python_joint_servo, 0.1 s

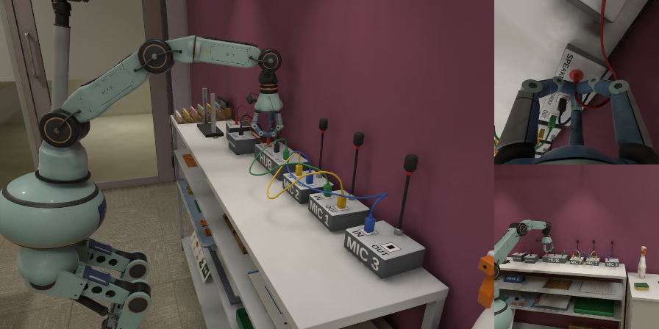R joints 14 38 49 3 80 -11, 606 -146 93, 2 -1 -100, 100 -6 2, 1, tips 0 -9 133, 7 4 133, -7 4 133. Torso joints 156. Base. Camera 175 -1228 424, 29 89 -35, 95 -31 0
arm.servo_j([0.241, 0.670, 0.857, 0.046, 1.404, -0.186])
arm.gripper.move(0.001)
arm.move_thumb(0.000, -0.009, 0.133)
arm.move_index(0.007, 0.004, 0.133)
arm.move_middle(-0.007, 0.004, 0.133)
torso.move(0.156)
base.move(0.000, 0.000, 0.000)

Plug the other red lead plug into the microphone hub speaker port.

arm.servo_j([0.240, 0.685, 0.884, 0.047, 1.369, -0.187])
arm.gripper.move(0.000)
arm.move_thumb(0.000, -0.005, 0.131)
arm.move_index(0.000, 0.000, 0.129)
arm.move_middle(0.000, 0.000, 0.129)
